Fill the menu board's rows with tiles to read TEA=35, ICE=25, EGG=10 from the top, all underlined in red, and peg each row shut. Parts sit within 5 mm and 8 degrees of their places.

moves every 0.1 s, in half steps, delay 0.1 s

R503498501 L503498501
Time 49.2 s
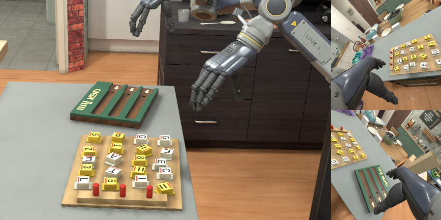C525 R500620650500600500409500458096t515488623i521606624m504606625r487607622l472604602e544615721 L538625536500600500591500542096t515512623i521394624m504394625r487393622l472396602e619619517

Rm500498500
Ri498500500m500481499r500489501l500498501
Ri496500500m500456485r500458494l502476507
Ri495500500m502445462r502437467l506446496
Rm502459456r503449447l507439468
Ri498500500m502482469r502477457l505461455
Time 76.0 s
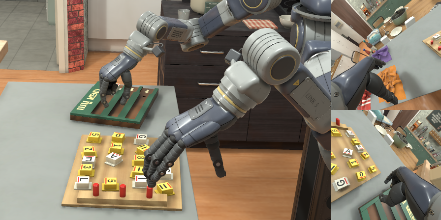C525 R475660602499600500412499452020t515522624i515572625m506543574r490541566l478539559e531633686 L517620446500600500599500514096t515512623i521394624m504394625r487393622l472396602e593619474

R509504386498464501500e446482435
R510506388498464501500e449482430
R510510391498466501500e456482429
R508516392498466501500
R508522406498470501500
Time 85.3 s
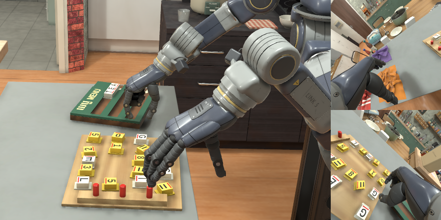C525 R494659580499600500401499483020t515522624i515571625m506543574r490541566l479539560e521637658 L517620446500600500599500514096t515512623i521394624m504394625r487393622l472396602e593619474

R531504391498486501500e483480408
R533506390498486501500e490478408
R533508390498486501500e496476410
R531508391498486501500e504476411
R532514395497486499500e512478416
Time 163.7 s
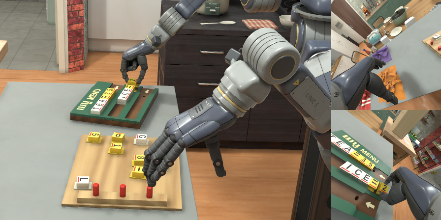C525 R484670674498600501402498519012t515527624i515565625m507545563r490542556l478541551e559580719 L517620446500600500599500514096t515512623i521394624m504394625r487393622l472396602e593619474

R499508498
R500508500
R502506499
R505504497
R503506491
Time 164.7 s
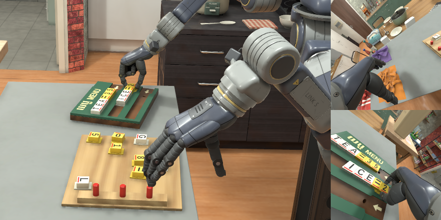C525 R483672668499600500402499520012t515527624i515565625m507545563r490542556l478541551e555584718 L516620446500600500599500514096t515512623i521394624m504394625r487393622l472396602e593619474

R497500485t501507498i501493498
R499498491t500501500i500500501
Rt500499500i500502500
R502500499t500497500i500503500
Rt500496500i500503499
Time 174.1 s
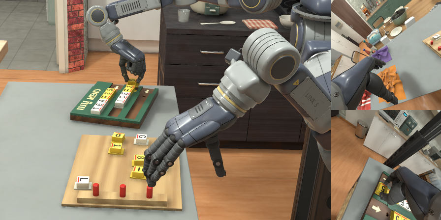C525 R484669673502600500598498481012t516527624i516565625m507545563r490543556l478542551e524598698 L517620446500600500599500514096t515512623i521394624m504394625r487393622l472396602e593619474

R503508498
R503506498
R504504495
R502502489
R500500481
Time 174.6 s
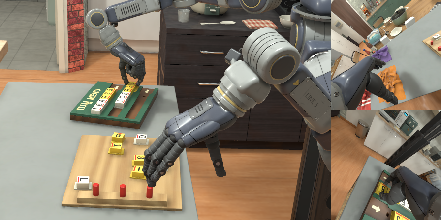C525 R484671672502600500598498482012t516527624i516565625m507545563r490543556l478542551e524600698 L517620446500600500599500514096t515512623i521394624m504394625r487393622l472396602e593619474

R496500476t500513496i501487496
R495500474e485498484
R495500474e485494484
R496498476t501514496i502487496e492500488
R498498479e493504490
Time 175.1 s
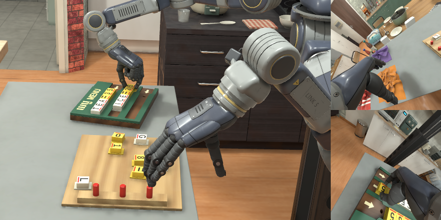C525 R483672666502600500598498482012t515527624i515565625m507545563r490543556l478542551e521600695 L517620446500600500599500514096t515512623i521394624m504394625r487393622l472396602e593619474

R499498484e491500489
R500498488
R500498493
R501500497498500501500
hold
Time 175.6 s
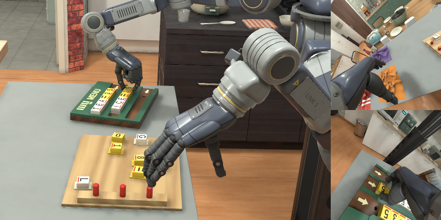C525 R482671661502600500598498482012t515527624i515565625m507545563r490543556l478542551e519600693 L516620446500600500599500514096t515512623i521394624m504394625r487393622l472396602e593619474

R503498501
hold
hold
R500500493
R499498484
R496498476
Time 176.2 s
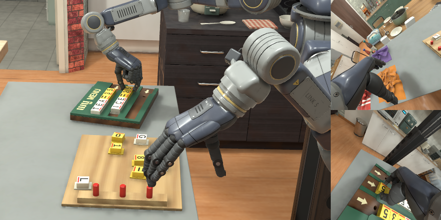C525 R482671660502600499598498482012t515527624i515565625m507545563r490543556l478542551e519600693 L517620446500600500599500514096t515512623i521394624m504394625r487393622l472396602e593619474

R495500474
R497498478
R499498484t500511497i502490497
R501500490t500504499i501496499
R501500494t500499500i500501500
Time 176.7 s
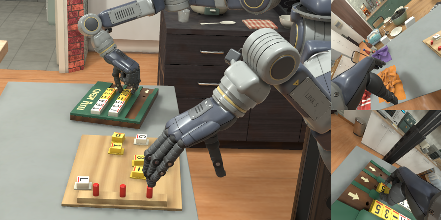C525 R481671654502600500598498482012t515527624i515565625m507545563r490543556l478542551e517601689 L516620446500600500599500514096t515512623i521394624m504394625r487393622l472396602e593619474

R501498497t500498500i499502500
Rt500497500i499503500
Rt500496500i500503500
Rt500497500i500504500m500500501r500500501l500500501
Rm500499505r500498503l501498503
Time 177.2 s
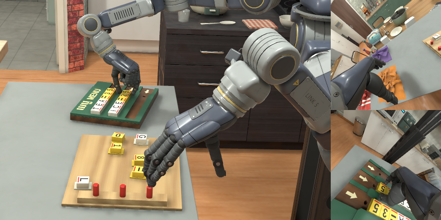C525 R480671653502600499598498482018t515523624i515569625m507545563r490543556l478542551e516601689 L517620446500600500599500514096t515512623i521394624m504394625r487393622l472396602e593619474

R503488501m500500506r500499503l501497504
R503476498m500500506r500498506l500499504
R507466486m499500506l500500503
R512462468500498500500m499500502r500500504l500500503e491482494
R516470441m500500502r500500502e483484482
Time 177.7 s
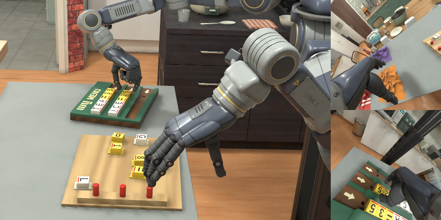C525 R481667652502600499598498482020t515522624i515572625m507544571r490540562l478540556e516599689 L517620446500600500599500514096t515512623i521394624m504394625r487393622l472396602e593619474

R523482418500496500500m500500502r500500502e479494471
R526488404500496500500m500500502r500500502l501500501e479504464
R528490398500496500500m500500502r500500502l501500501e476508456
R529492395500496500500e472504447
R531494394498496501500l500499501e474508443
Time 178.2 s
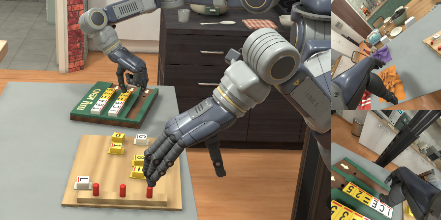C525 R487661629502600500599498485020t515522624i515572625m506544573r490541566l478540559e511598681 L516620446500600500599500514096t515512623i521394624m504394625r487393622l472396602e593619474

R529496395498496501500e474508435
R530498396500496500500e476504430
R530498396500496500500e478506423
R530498396497496499500e482506418
R529502395497496499500e487506411
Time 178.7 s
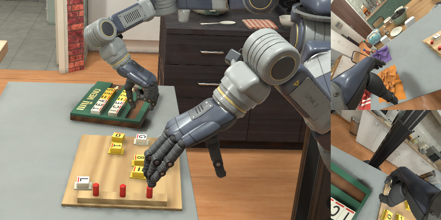C525 R495660599502600501599498490020t515522624i515572625m506544574r490540566l478539560e504599662 L517620446500600500599500514096t515512623i521394624m504394625r487393622l472396602e593619474

R530504396e492506407
R530504396498496501500e498506403
R528506398498496501500e506504400
R527514399498496501500e516506396
R527520406498496501500e523508396
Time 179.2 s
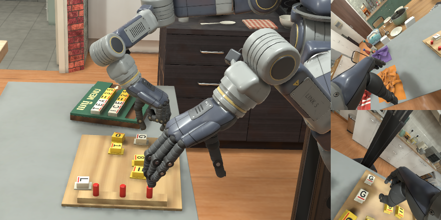C525 R503662569502600500600498493020t515522624i515572625m506544574r490540566l478539560e503601636 L517620446500600500599500514096t515512623i521394624m504394625r487393622l472396602e593619474

R523524423
R517526446498498501500
R510522472
R505514489
R502508499
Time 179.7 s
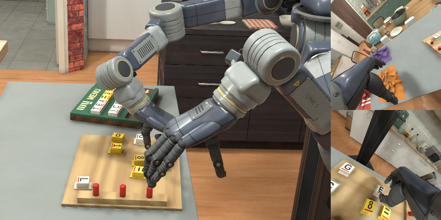C525 R508668550502600500600498496020t515522624i515572625m506544574r490540566l478539560e510604615 L517620446500600500599500514096t515512623i521394624m504394625r487393622l472396602e593619474

R502502503500500500500
hold
hold
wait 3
R501498504
hold
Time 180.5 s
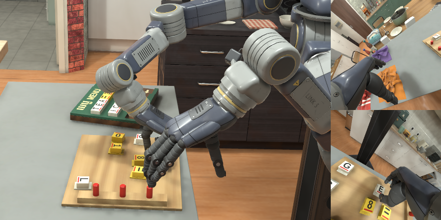C525 R508670549502600500600498496020t515522624i515572625m506544574r490540566l478539560e510604615 L517620446500600500599500514096t515512623i521394624m504394625r487393622l472396602e593619474

R502498503
hold
hold
R502510503
R499518503
R501520502
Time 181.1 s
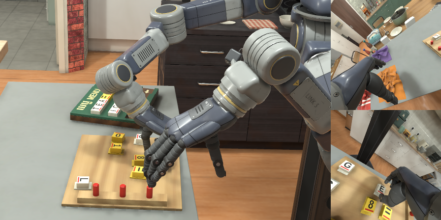C525 R508671550502600500600498496020t515522624i515572625m506544574r490540566l478539560e510605615 L517620446500600500599500514096t515512623i521394624m504394625r487393622l472396602e593619474

R501516502t500503500i500495500
R502512503t500504500
R502506503i500494500
Rt500503501i500495500
Rt500503501
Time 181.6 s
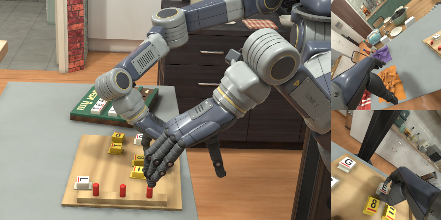C525 R508675550502600500600498496015t515525624i515567626m506544574r490540566l478539560e512607613 L517620446500600500599500514096t515512623i521394624m504394625r487393622l472396602e593619474

Rt500501500
Rt500506498i501492498m500500499r500500498l501501499
R502496503t501511496i502487496m500500497r500500497l501501497
R502478503t501511497i502489496
R502458503t501513497i502488496m500500497r500500497l501500497e491476508
R502442511500506500500m500500497r500500497e483470525
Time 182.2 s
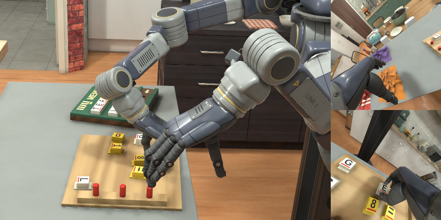C525 R508673550502600500600498496013t515526624i515564625m507544572r490540564l479540557e511606614 L516620446500600500599500514096t515512623i521394624m504394625r487393622l472396602e593619474

R501436523500516500500t501514497m500500497l501500498e474472548
R499454542500530500500i502488497m500500497r500500497l500500498
R496478560500544500500
R494488575500556500500m500500497r500501497l500500498
R494490583500562500500e495504645
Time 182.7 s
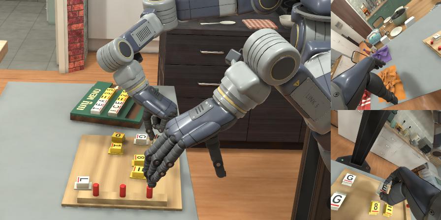C525 R507661558501600500597499474012t515527624i516565625m507544567r490540560l479540554e504601633 L517620446500600500599500514096t515512623i521394624m504394625r487393622l472396602e593619474

R497490583500564500500t501512497m500500497r500501498l500501498e510500642
R498492585500564500500e525498639
R498494585499564498500m500501498r500501498e537500629
R496494584501564497500e549494626
R496494584502564499500r500501499l500501499e557490613
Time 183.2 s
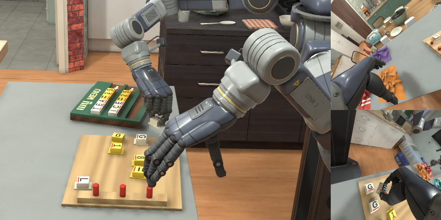C525 R505658581500600499564499423012t515527624i516565625m507544564r490541557l478541552e508601673 L517620446500600500599500514096t515512623i521394624m504394625r487393622l472396602e593619474

R494496585500564500500e566484605
R495496587500564500500e575476599
R497496586500566500500e581474588
R496498584500566500500e584470577
R494500585502564499500e582466563
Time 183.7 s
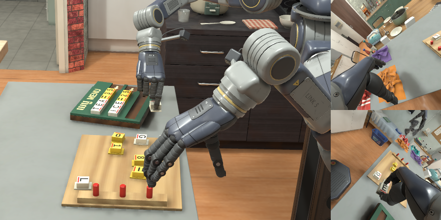C525 R503657604500600498506498400012t515527624i516565625m507545563r490542556l478542551e527596702 L517620446500600500599500514096t515512623i521394624m504394625r487393622l472396602e593619474

R494500585502564499500e584464555
R494500583500564500500e583464546
R494502583500564500500e581474536
R496502584502566499500
R496504584502566499500
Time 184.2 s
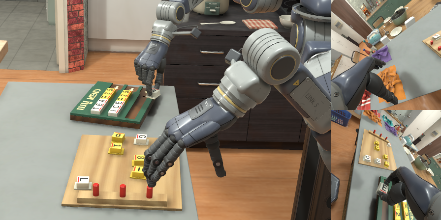C525 R501658627499600498447498415012t515527624i516565625m507545563r490542556l478542551e551587717 L517620446500600500599500514096t515512623i521394624m504394625r487393622l472396602e593619474

R494506583500564500500
R494506583501564502500
R496504584503566501500
R494504585500566500500
R494508583500564500500
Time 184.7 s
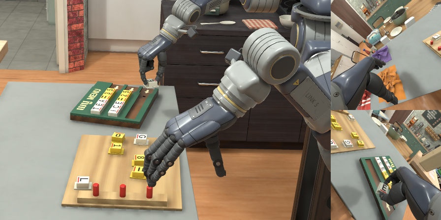C525 R499659650499600500407499463012t515527624i516565625m507545563r490542556l478542551e573594721 L517620446500600500599500514096t515512623i521394624m504394625r487393622l472396602e593619474

R494516575502560499500t502513497r499501500
R495524565502552499500
R497532550502538499500
R499536532501524502500e508530490
R500532514501512502500e503522493
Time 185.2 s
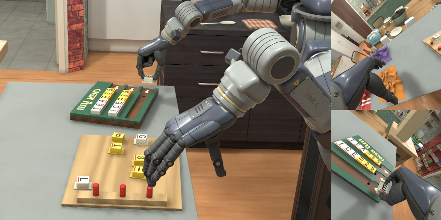C525 R497664669499600500401499514012t516527624i516565625m507545563r489543556l478542551e583607718 L516620446500600500599500514096t515512623i521394624m504394625r487393622l472396602e593619474

R501522504
R503510501
hold
hold
hold
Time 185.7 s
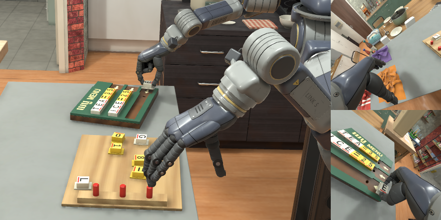C525 R497670671499600500402499519012t516527624i516565625m507545563r489543556l478542551e584610717 L517620446500600500599500514096t515512623i521394624m504394625r487393622l472396602e593619474

hold
hold
R502500499
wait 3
R499504503
R499508503500498500500
R501508502
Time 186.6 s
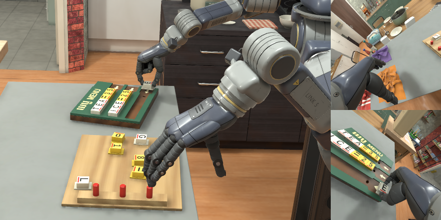C525 R497670671499600501402499519012t516527624i516565625m507545563r489543556l478542551e584611717 L517620446500600500599500514096t515512623i521394624m504394625r487393622l472396602e593619474

R501506502
R502506499
R503504493
R502502489
R501502483
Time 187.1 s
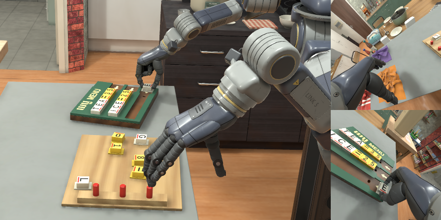C525 R497672670499600501402499518012t516527624i516565625m507545563r489543556l478542551e584612717 L517620446500600500599500514096t515512623i521394624m504394625r487393622l472396602e593619474

R497500478
R495500474
R495500477
R498500482t501509497i501490497
R500500488t500503499i500497499
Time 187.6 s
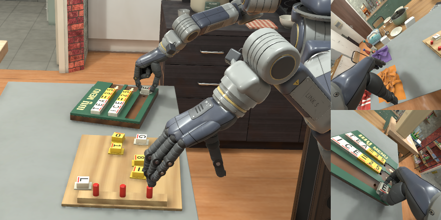C525 R495672664499600501402499518012t516527624i516565625m507545563r489543556l478542551e579616715 L517620446500600500599500514096t515512623i521394624m504394625r487393622l472396602e593619474

R500500493t500499500i500501500
Rt500498500i500502500
Rt500497500i500503500
Rt500496500i500504500
Ri500505500m500499505r500498503l501499504
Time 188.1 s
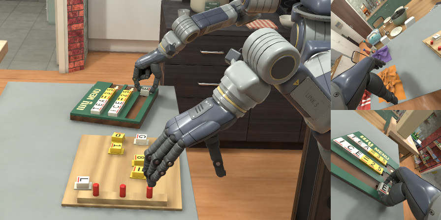C525 R495672663499600501402499518017t516524624i515568625m507545563r489543556l478542551e577617715 L517620446500600500599500514096t515512623i521394624m504394625r487393622l472396602e593619474

R501498502t499499500m500498507r500499503l500499503
R501486502m500498507r500498506l501498506
R502472496m499500506r500500504l500499503
R505462482r500500504l500500503
R509460466498498501500m500500502r500500502l500500502e468490502
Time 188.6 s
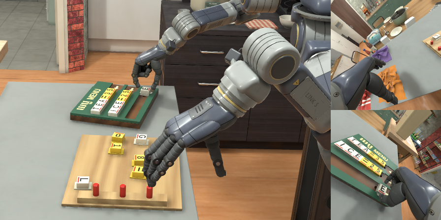C525 R495668662499600501402499518020t515522624i515572625m506543572r490541562l478539557e576616715 L517620446500600500599500514096t515512623i521394624m504394625r487393622l472396602e593619474

R512470442498494501500m500500502r500500502
R517482420500492500500
R520490406500492500500m500501501r500500501l501500501
R521494398500492500500r500499501l501500501e397538453
R522496395500492500500e391538440
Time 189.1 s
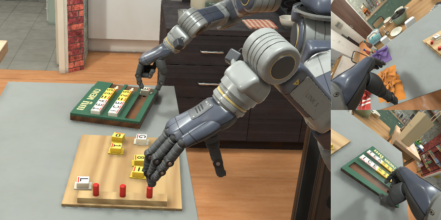C525 R499662641498600500401498512020t515522624i515572625m506543574r490541565l478539559e561620712 L516620446500600500599500514096t515512623i521394624m504394625r487393622l472396602e593619474

R522496395500492500500r500499501e395542423
R522498395500492500500e402540409
R522502395500492500500e412536400
R523504394500490500500e424530392
R523504394500490500500e438524390
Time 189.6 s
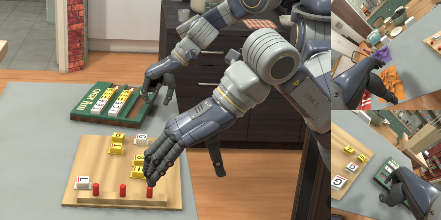C525 R505662612498600500400498505021t515522624i515572625m506544574r490540566l479539559e533631689 L516620446500600500599500514096t515512623i521394624m504394625r487393622l472396602e593619474

R521510398500492500500e451518393
R520518403498492501500e465514403
R518524421498492501500e481512427
R515526442e493510449
R508522468497496499500e500506474
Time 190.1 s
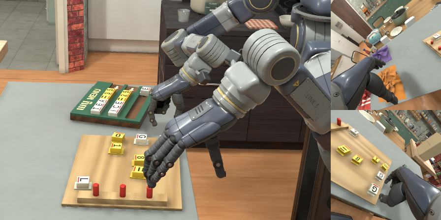C525 R510667586498600501400498498021t515522624i515572625m506544574r490540566l479539559e521636662 L517620446500600500599500514096t515512623i521394624m504394625r487393622l472396602e593619474

R504516488
hold
R502500503500500500500
R502500503
hold
hold
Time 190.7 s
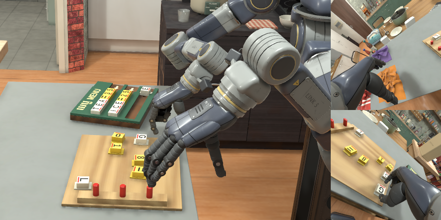C525 R511670583499600500400499497021t515522624i515572625m506544574r490540566l479539559e521637658 L517620446500600500599500514096t515512623i521394624m504394625r487393622l472396602e593619474

R502508503
R503518505
R502520503
R501516502t500503500i500496500
R501512502t500504500i500495500
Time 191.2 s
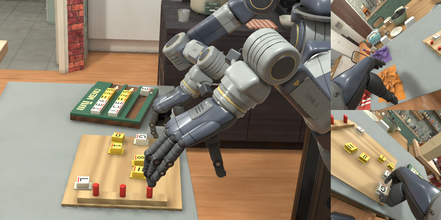C525 R511673583499600500400499497020t515522624i515572625m506544574r490540566l479539559e523638659 L517620446500600500599500514096t515512623i521394624m504394625r487393622l472396602e593619474

R501506502i500495500
R502502503t500503500i500495500
Rt500503500i500496500
Rt500503500i500499500
R501500502t500503499i500495498
Rt500508498i501489497m500500497r500500497l500500498
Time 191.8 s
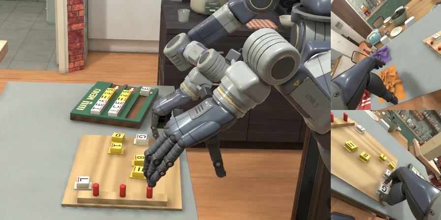C525 R511675583499600500400499497013t515526624i515567626m506544574r490540566l479539559e523639660 L517620446500600500599500514096t515512623i521394624m504394625r487393622l472396602e593619474

Rt501513497i502485496
R501488502t501513497m500500497r500500497l501500497
R501468502t501514496m500500497r500500497
R502448506501496502500m500500497l501501498e482482495
R502436513501490502500m500500497r500500497l501501498e478472503
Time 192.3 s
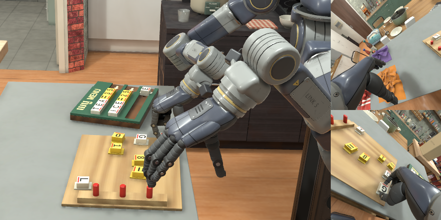C525 R511672583499600500400499497012t515527624i515564625m506544571r490540562l479539556e523638659 L517620446500600500599500514096t515512623i521394624m504394625r487393622l472396602e593619474

R498446526500478500500
R495468544500460500500m500500497r500501497l500500498
R493486559500446500500
R491492570499438498500m500500497r500501497l500500498e549448647
R492494572499434498500e566430651
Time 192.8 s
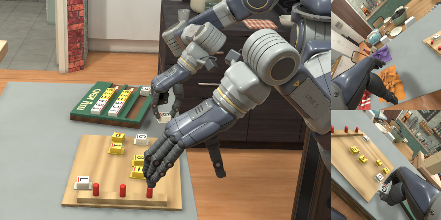C525 R510660592498600500405498468012t515527624i515565625m507544566r490541558l479540553e523631676 L516620446500600500599500514096t515512623i521394624m504394625r487393622l472396602e593619474

R492494572500432500500m500501498r500501498l500501498e578418633
R493496569500434500500e575404611
R493496567499438498500e564398583
R491496563499442498500m500500499r500502499l500501500
R489496560497446499500
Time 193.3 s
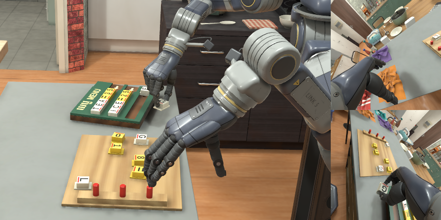C525 R508659611499600500442499418012t515527624i515565625m507545564r490542556l478541551e541607709 L517620446500600500599500514096t515512623i521394624m504394625r487393622l472396602e593619474

R488496558498448501500
R489498560500444500500e529508512
R491498566500436500500e521534503
R493498569499432498500e506528498
R494500571499430498500e485514491
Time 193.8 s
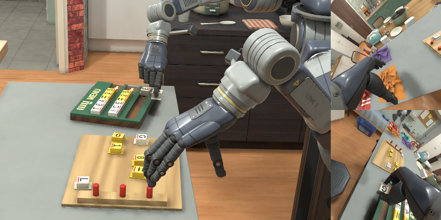C525 R504659628499600499492499400012t515527624i515565625m507545563r490543555l478542551e551600715 L517620446500600500599500514096t515512623i521394624m504394625r487393622l472396602e593619474

R493502569500430500500e470504486
R491502570500430500500e461494485
R491502570502430499500e459488484
R491502573502430499500e457486483
R491504573502430499500e456482481
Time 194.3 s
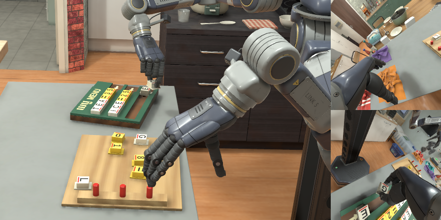C525 R501659647501600498554498416012t515527624i515565625m507545563r490543555l478542551e545601713 L516620446500600500599500514096t515512623i521394624m504394625r487393622l472396602e593619474

R492506572503430501500e458482480
R492510568503432501500e461474480
R493520562502438499500e461460480
R494528552503450501500e470466484
R495532537503466501500e478492485
